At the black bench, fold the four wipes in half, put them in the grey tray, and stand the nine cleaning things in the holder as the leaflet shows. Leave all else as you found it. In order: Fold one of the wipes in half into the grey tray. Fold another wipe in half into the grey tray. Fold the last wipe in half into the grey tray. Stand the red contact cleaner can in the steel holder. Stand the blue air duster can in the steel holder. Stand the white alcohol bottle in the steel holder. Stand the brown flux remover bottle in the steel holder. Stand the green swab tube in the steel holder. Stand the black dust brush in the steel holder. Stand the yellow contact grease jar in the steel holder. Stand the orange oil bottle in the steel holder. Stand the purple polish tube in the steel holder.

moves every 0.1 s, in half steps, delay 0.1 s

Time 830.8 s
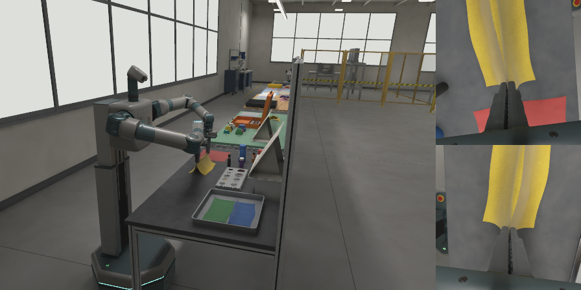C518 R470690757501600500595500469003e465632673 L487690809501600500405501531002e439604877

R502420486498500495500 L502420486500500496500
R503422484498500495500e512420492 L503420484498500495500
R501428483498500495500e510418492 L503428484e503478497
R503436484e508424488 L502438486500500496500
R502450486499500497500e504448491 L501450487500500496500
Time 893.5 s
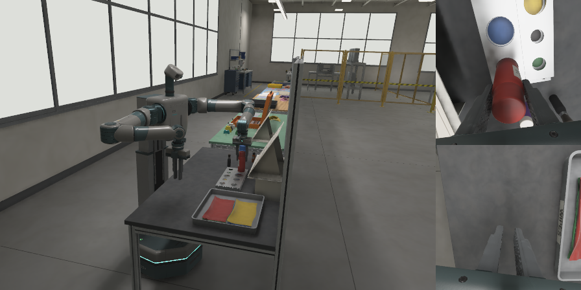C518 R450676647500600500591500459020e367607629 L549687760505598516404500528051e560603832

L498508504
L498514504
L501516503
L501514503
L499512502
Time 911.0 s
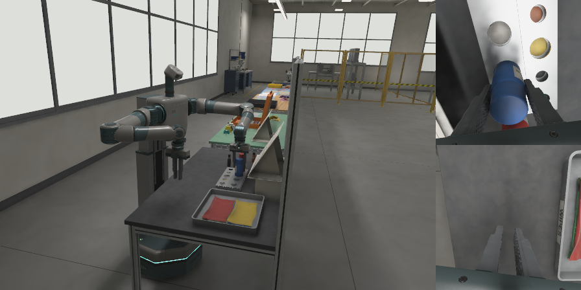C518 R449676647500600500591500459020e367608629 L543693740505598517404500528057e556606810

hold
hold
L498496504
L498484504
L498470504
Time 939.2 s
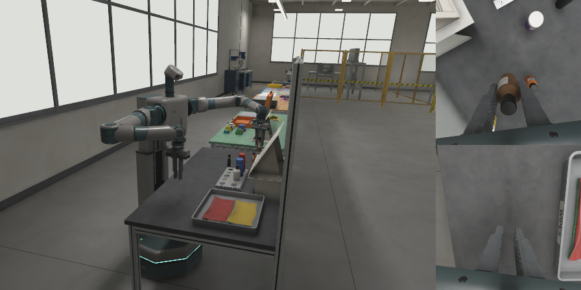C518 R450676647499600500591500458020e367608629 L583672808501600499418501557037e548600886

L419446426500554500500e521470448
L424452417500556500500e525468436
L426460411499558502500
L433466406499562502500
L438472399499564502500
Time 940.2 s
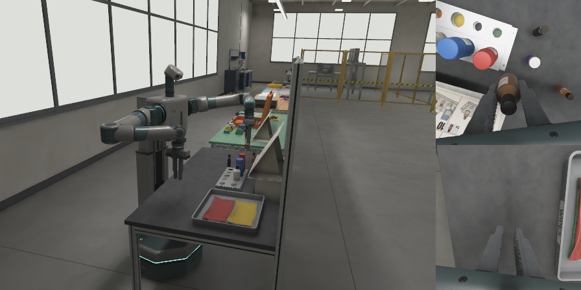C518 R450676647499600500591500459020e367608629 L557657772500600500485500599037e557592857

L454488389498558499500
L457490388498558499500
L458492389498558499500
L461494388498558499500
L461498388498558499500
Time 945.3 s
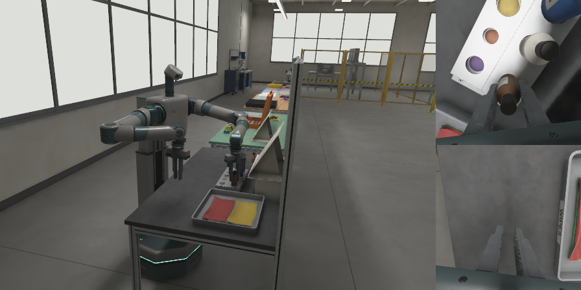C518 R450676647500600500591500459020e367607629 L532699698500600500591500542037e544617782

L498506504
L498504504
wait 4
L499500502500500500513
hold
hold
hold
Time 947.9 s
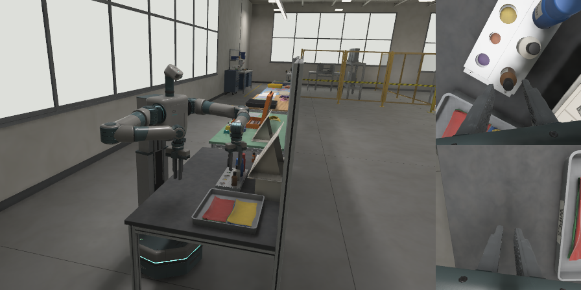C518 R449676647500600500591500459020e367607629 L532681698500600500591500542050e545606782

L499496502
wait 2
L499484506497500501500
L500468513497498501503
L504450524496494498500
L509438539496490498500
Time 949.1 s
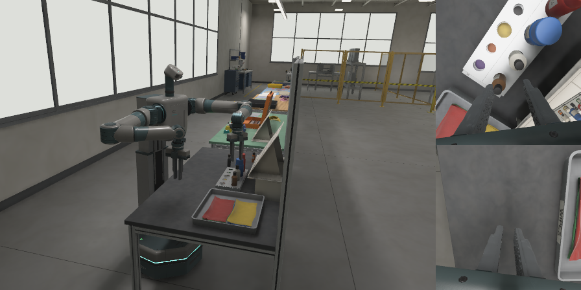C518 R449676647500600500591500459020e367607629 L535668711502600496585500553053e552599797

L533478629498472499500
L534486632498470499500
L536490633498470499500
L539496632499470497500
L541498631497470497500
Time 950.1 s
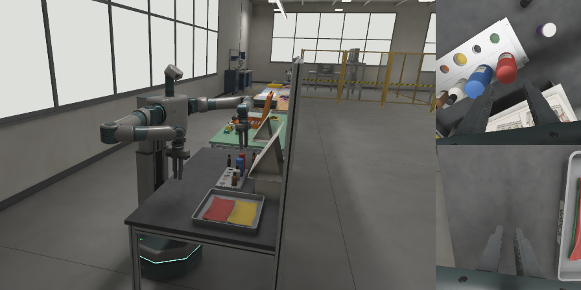C518 R450676647500600500591500459020e367608629 L552664761508599493558501582053e559596850

L560502624498470495500
L561502622500472496500
L563502621500472496500
L566502620500472496500
L570504617498472495500e458508597
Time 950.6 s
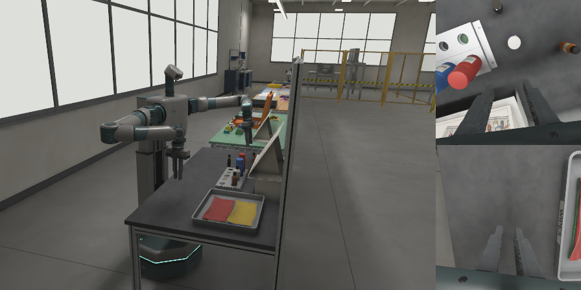C518 R450676647500600500591500459020e367608629 L564664784513599494541501591053e553598874

L573508615498474495500e457508588
L579512611500476496500e460510578
L583518606500476496500e465512563
L588522602500476496500
L593524595500478496500
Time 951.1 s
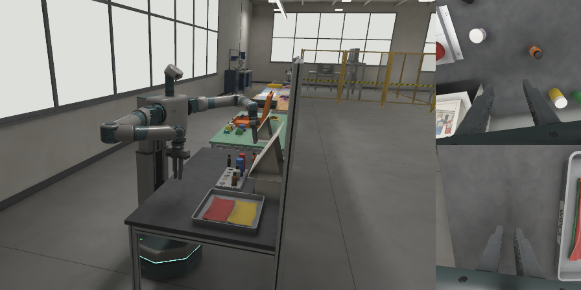C518 R450676647500600500591500459020e367607629 L579666806516599495524501597053e545600892

L595526592500478496500
L598530589500480496500
L600532585500480496500
L601534583502480496500
L602534580502482496500
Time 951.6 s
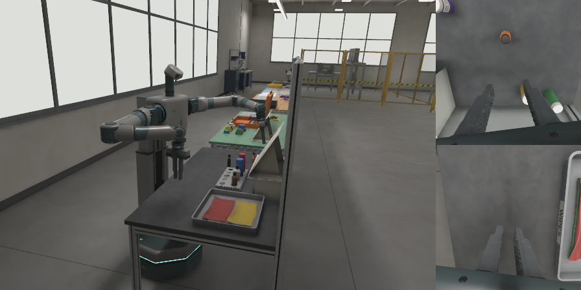C518 R450676647500600500591500459020e367607629 L598672824518598497510501599053e540603898

L603534578502482496500e513510486
L605536574500484496500e515508481
L605536572500484496500
L605538568501486498500
L596536559501488498500
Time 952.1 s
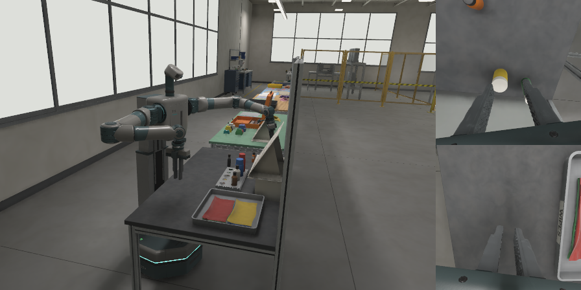C518 R450676647499600500591500459020e367607629 L618679839520598500498501600053e542605896

L584534547501490498500
L567526535
L551520523
L531510514501496498500
L515504505
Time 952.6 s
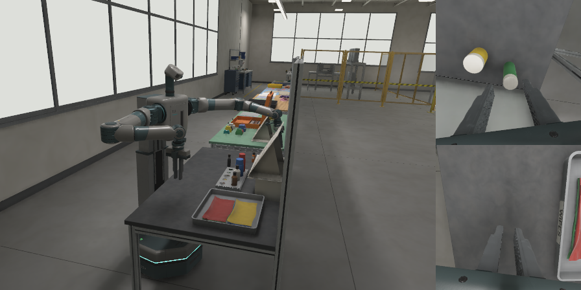C518 R450676647499600500591500459020e367607629 L635686849519598501492501600053e547608888

L505500502501498498500
hold
hold
hold
hold
hold
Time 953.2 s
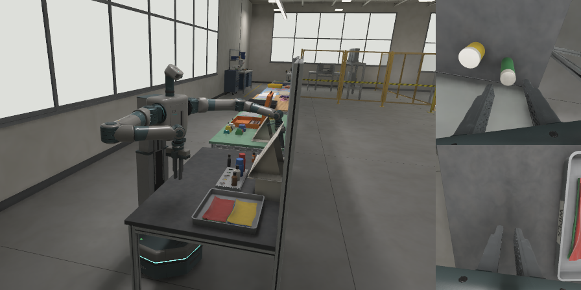C518 R450676647499600500591500459020e367607629 L637687849520598502491500600053e548609886

L496498498
hold
L496498498
L496498498
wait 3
L497504501
L497510503
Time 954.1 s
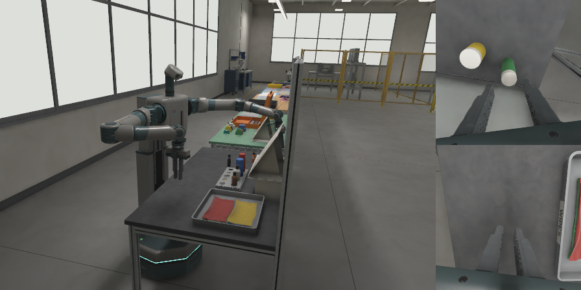C518 R450676647499600500591500459020e367607629 L637687849520598502490500600053e548609886

L494522504501500498500
L494532504
L494542504
L497550503
L497550501
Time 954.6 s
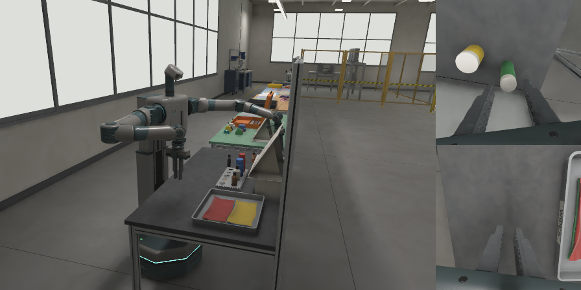C518 R450676647499600500591500459020e367607629 L636692849521598502491500600053e547611887

L498546499
L498536499
L497528501
hold
hold
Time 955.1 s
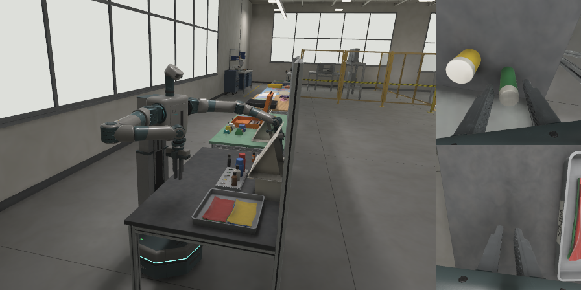C518 R450676647499600500591500459020e367607629 L636701849521598502491500600053e548614885

hold
L497498501500500500494
hold
L497498501500500500494
hold
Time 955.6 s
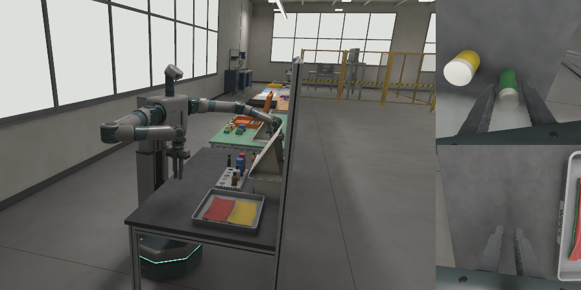C518 R450676647499600500591500459020e367607629 L636702849521598502491500600047e548615885

L498498499500500500494
hold
L498498499500500500494
hold
L497498501500500500494
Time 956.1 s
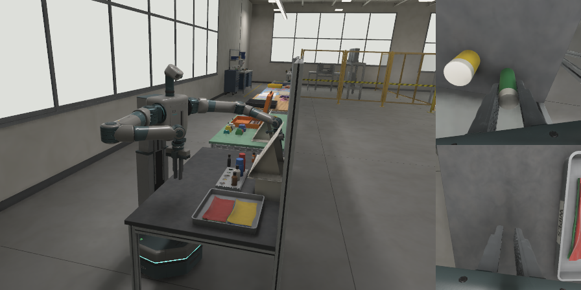C518 R450676647499600500591500459020e367607629 L636702849521598502491500600029e548615885

hold
L497498501500500500494
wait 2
L499486502
L497472501
L497450501
L494432499498498499500
L475420497498494499500
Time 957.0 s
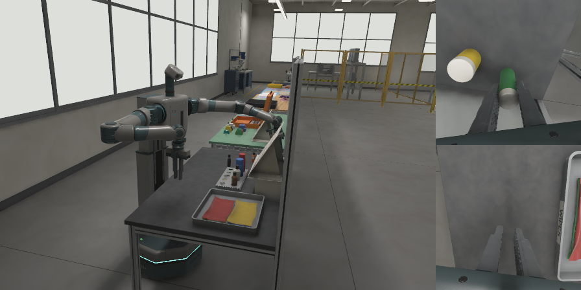C518 R450676647499600500591500459020e367607629 L636698849521598502491500600029e548614886

L450414495500486500500
L423420491500478500500e472462551
L406430484500470500500e470464550
L397444475499462502500
L392454466499456502500
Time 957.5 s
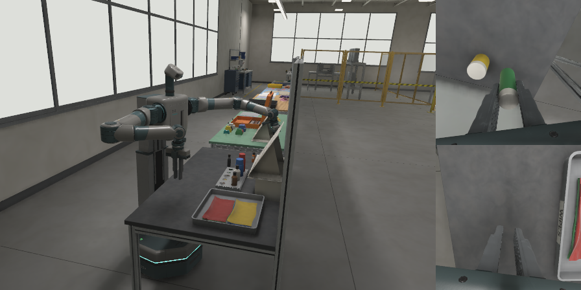C518 R450676647499600500591500458020e367607629 L625683848522598504478500598029e543607895

L392462457499452502500
L392466448499448502500
L393470445499444502500
L393474440499442502500
L395478437499442502500
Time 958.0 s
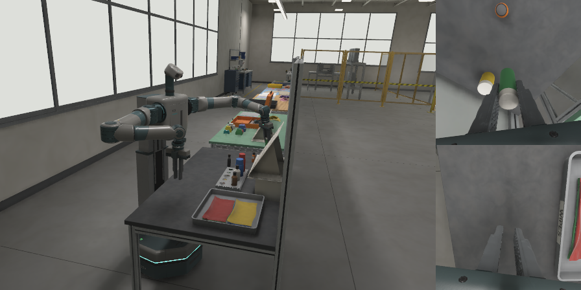C518 R450676647499600500591500459020e367607629 L604676839519598511447501585029e540604899

Re503500497 L396482435499442502500e522490466
L396484433499440502500
L395486432499438502500
L395488432500438504500
L395490430500438504500
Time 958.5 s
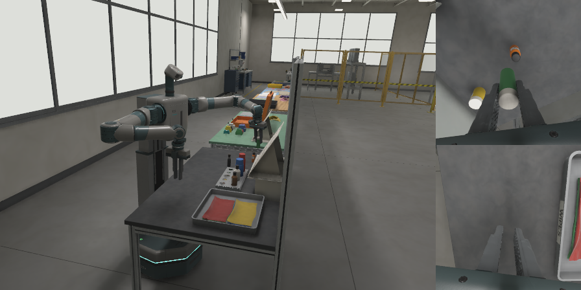C518 R450676647499600500591500459020e367607629 L584672826513598517418501557029e543602895

L395492430499438502500
L396492429499436502500
L398492429499436502500e532496435
Re503508499 L399492428499436502500e532490429
L402492427499436502500
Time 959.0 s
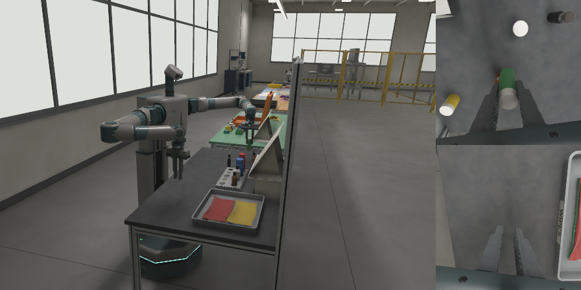C518 R450676647499600500591500459020e367606629 L564671812504598520402501518029e549602884

L405494424499436502500
L410494422499436502500
L414496419499436502500
L418498414499436502500
L424500411500436500500
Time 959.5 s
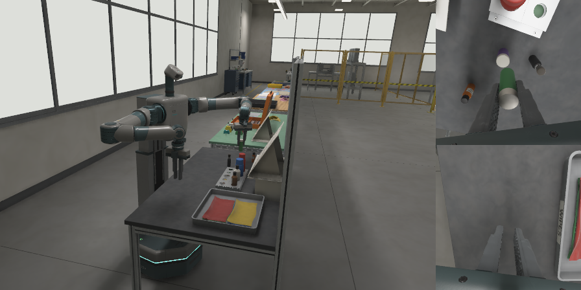C518 R450676647499600500591500459020e367607629 L547670796495598520403500475029e555601869

L429504406500436500500e521502406
L433512401500436500500e518502403
L436524400499436502500
L441536403497440501500
L453556415497448501500
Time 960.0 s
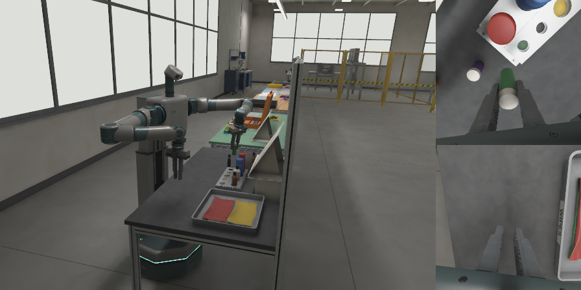C518 R450676647499600500591500459020e367608629 L533672777487598517423501436029e559601851

L468574430498458499500
L484584453498470499500
L492582474
L498570490498492499500
L498554499
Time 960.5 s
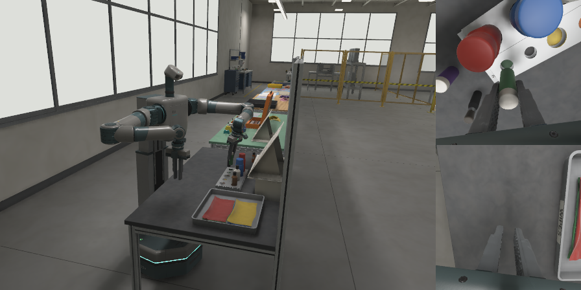C518 R450676647499600500591500459020e367608629 L528687765483598513440500420029e560610839

L499534502
hold
hold
L499500502
hold
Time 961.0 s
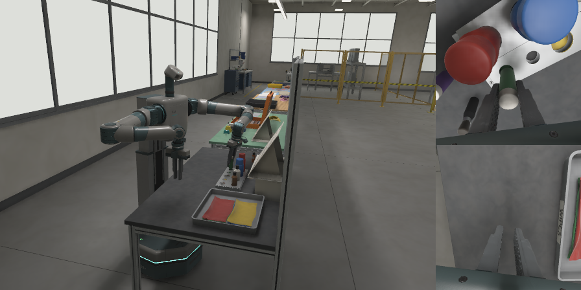C518 R449676647500600500591500458020e367608629 L528693765484598512441500420029e559614839

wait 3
L500498504
hold
hold
L502502505
L502508505
L502510505
L500510504
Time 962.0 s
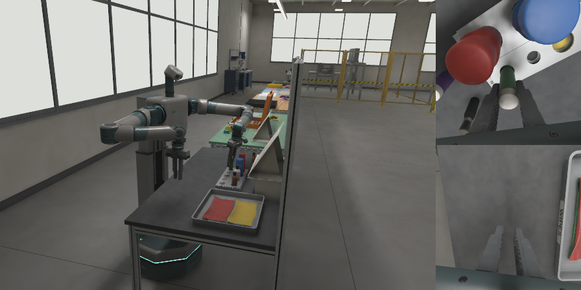C518 R449676647500600500591500459020e367608629 L529693765484598512441500420029e559615839

L500508504
L500508504
L499506502
L499508502
L499508502
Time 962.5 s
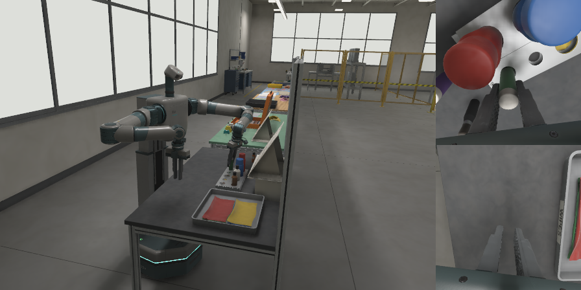C518 R450676647500600500591500459020e367608629 L529695766484598512441500420029e559616839

L498508504
hold
hold
hold
L500506504
L500512504
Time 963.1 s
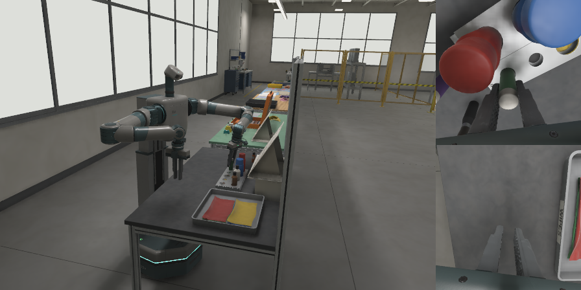C518 R449676647499600500591500458020e367608629 L529696766484598512441500420029e559617839

L501516503
L501516503
L498514504
L498510504
L498508504
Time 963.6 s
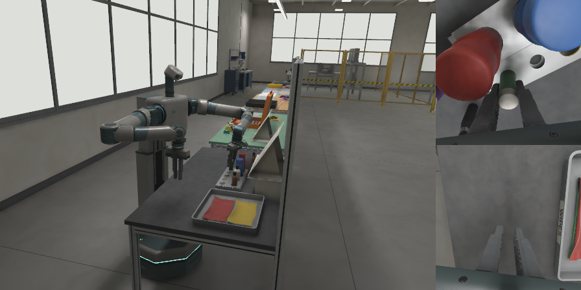C518 R450676647500600500591500459020e367608629 L529699765483598512441500420029e559618839

L500506504
hold
hold
hold
L500500504500500500512
hold
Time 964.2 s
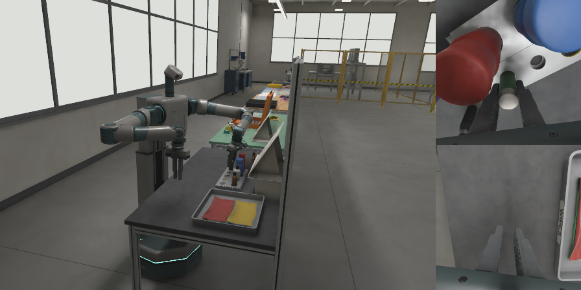C518 R449676647500600500591500459020e367608629 L529700766483598512441500420029e559619839

hold
hold
L499492502
L499484502
L499470502
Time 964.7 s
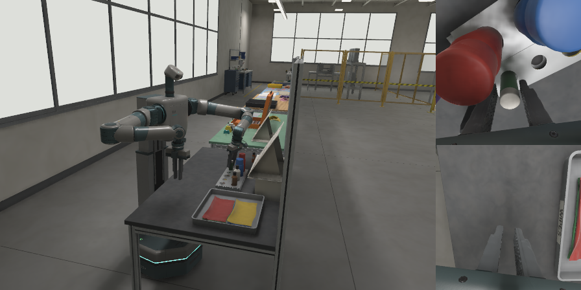C518 R450676647500600500591500459020e367608629 L529700766483598512441500420041e559619839

L499454502e503470499
L499442502e502462495
L499436502
L499440502
L499450502
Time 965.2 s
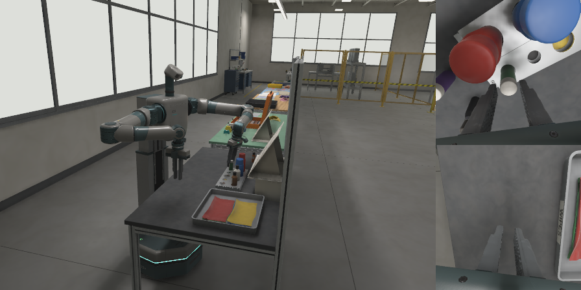C518 R449676647499600500591500459020e367607629 L529691766484598512441500420041e559614840

L499464502
L499478502
hold
hold
hold
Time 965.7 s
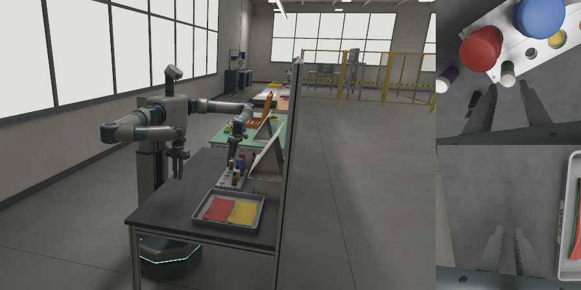C518 R450676647499600500591500459020e367607629 L529685766483598512441500420041e560610840

hold
L498494508501504498503
L498486514500510496506
L496478523498518495500
L497474531496524494500
L496476542494532495500
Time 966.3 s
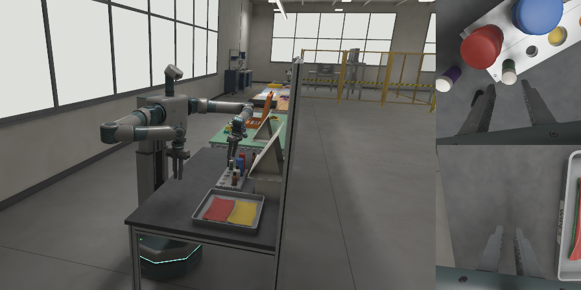C518 R450676647499600500591500459020e367607629 L529684767486598513437501422047e560609840

L496482551494536495500
L497488556492540494500
L498492558493542492500
L499494561492544494500
L500494562492544494500
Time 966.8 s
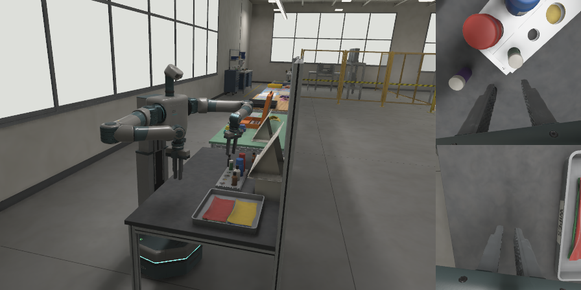C518 R450676647500600500591500459020e367607629 L528681776492599510420500439047e559606849

L500496564491544496500
L499496561491544496500
L499500561491544496500e481498579
L498502558491542496500e479500576
L497510554492538498500e478502573
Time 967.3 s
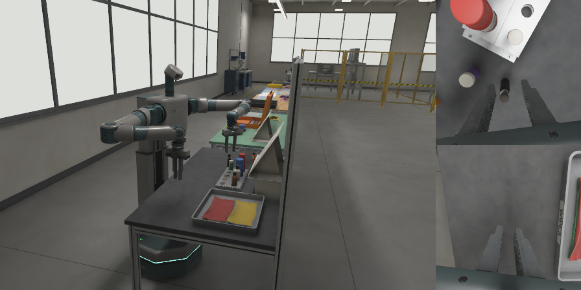C518 R450676647500600500591500459020e367607629 L528680788499600506406501466047e556606864

L498516548494534499500
L498518539496528500500
L497516530496520500500
L498510519498512499500
hold
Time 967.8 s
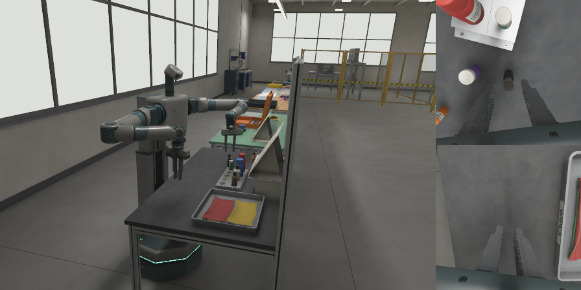C518 R450676647500600500591500459020e367607629 L528683796500600501401500488047e552607876

hold
hold
L497506501
L497514501
L497526501499500502500
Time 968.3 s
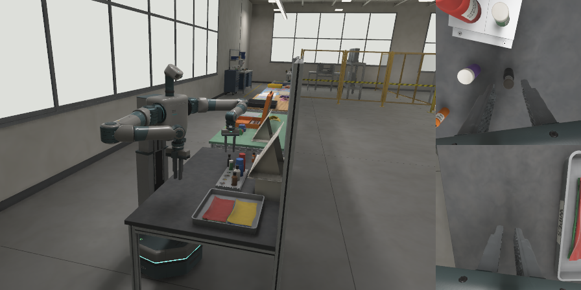C518 R450676647499600500591500459020e367607629 L528684797501600501400501490047e552608878

L499534502
L499546502
L499556502
L499562502498500499500
L497564501
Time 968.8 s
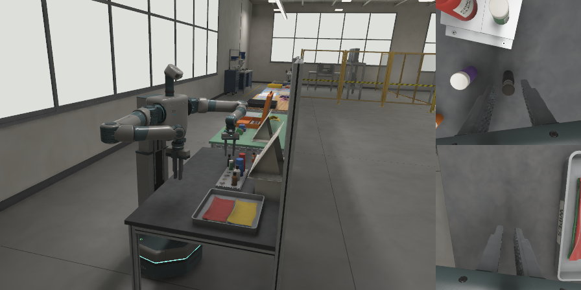C518 R450676647499600500591500459020e367607629 L528692797500600501400500490047e552612878

L497558501e499528497
L499552502
L499540502
L499530502
hold
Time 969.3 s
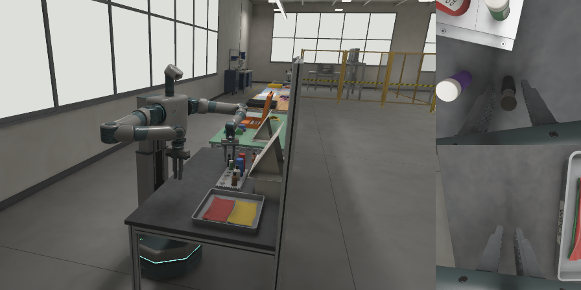C518 R450676647499600500591500459020e367607629 L528703797500600500400500490047e551618877

hold
L499502502
L499500502500500500494
hold
L499500502500500500494
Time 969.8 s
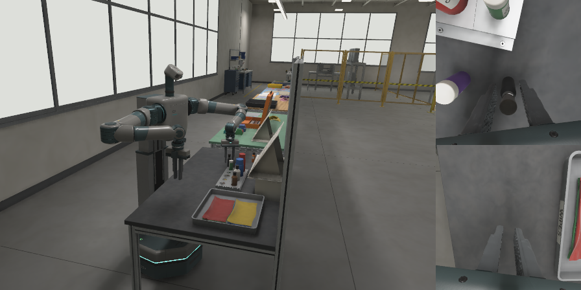C518 R450676647499600500591500459020e367607629 L528705797500600500400500490041e551619877

hold
L497498501500500500494
hold
L497498501500500500494
hold
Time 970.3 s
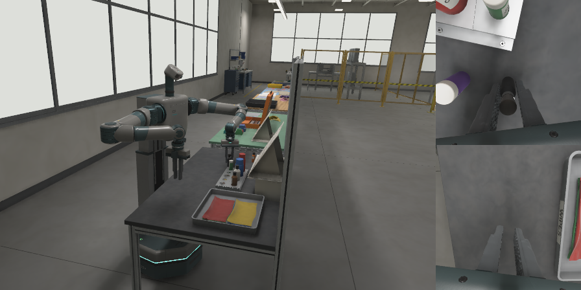C518 R450676647499600500591500459020e367607629 L528705797500600500400500490025e551620877

L499500502500500500494
hold
L499498502500500500494
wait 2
L499486502
L499472502
L499452502
L498436499498502499500
